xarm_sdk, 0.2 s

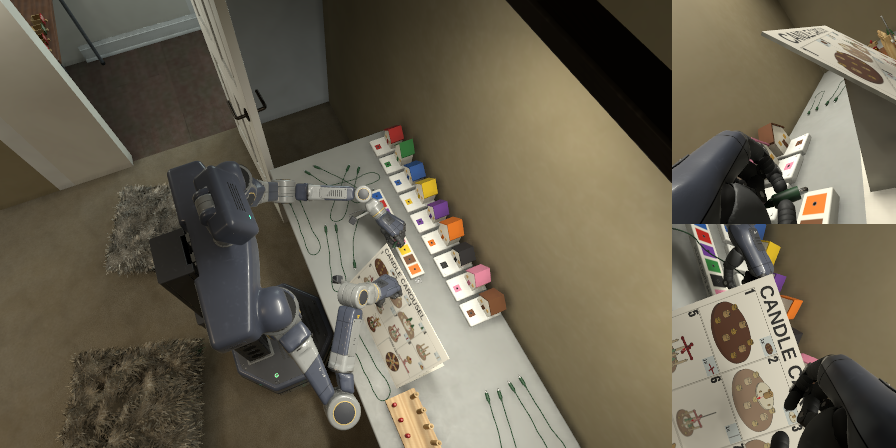R 421 -221 263, 17 -30 -94, 86 50 -1, 12, tips 17 28 106, 17 66 108, 6 44 74, -10 40 66, -21 39 60. L 562 -18 127, 14 -47 -87, -39 78 -49, 1, tips 18 -34 106, 19 -56 107, 6 -45 64, -10 -43 56, -22 -41 51. Base. Camera 155 -547 1607, 14 42 -89, 93 -37 -3
right.set_servo_cartesian([420.7, -220.9, 263.2, -179.7, 20.2, 120.3])
right.set_gripper_position(102)
right.move_thumb(17.4, 28.1, 106.1)
right.move_index(17.4, 65.5, 108.0)
right.move_middle(6.0, 43.8, 74.3)
right.move_ring(-9.8, 40.2, 66.1)
right.move_little(-21.2, 39.0, 59.6)
left.set_servo_cartesian([562.5, -18.1, 127.0, -150.8, -4.2, -156.0])
left.set_gripper_position(11)
left.move_thumb(18.4, -34.3, 105.9)
left.move_index(18.6, -56.3, 107.3)
left.move_middle(6.3, -44.6, 63.7)
left.move_ring(-10.3, -42.6, 56.4)
left.move_little(-21.9, -41.2, 51.3)
base.move(0.0, 0.0, 0.0)

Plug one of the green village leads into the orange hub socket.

right.set_servo_cartesian([420.8, -221.1, 263.0, -179.8, 20.2, 120.3])
right.set_gripper_position(103)
right.move_thumb(16.8, 28.0, 106.3)
right.move_index(17.2, 65.6, 108.0)
right.move_middle(5.9, 43.8, 74.5)
right.move_ring(-9.9, 39.5, 65.9)
right.move_little(-20.9, 39.1, 60.1)
left.set_servo_cartesian([581.9, -35.5, 137.4, -151.3, 8.1, -168.1])
left.set_gripper_position(0)
left.move_thumb(18.4, -41.3, 102.9)
left.move_index(19.6, -49.2, 104.4)
left.move_ring(-10.4, -42.8, 55.8)
left.move_little(-21.5, -41.2, 51.3)
base.move(0.1, 0.0, 0.0)
